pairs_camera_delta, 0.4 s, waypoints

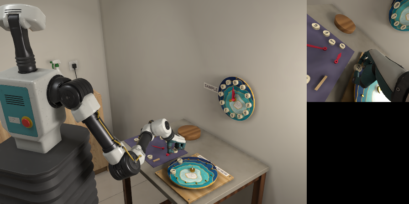R 115 263 1524, 3 91 42, 80 -27 54, 12, tips 17 28 107, 17 64 108, 7 45 63, -10 42 56, -22 42 51. Base. Camera 1729, -4 -91 -41

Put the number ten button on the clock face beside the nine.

position x=+32 y=+0 z=-21 rotation rx=+0.8 ry=+34.8 rz=+15.7 grip=-12 thumb thumb_x=+1 thumb_y=+11 thumb_z=-5 index index_x=+2 index_y=-13 index_z=-6 middle middle_x=+0 middle_y=-1 middle_z=+1 ring ring_x=+0 ring_y=+0 ring_z=+0 little little_x=+0 little_y=+0 little_z=+0 | base forward=+0 left=+0 turn_left=+0.0
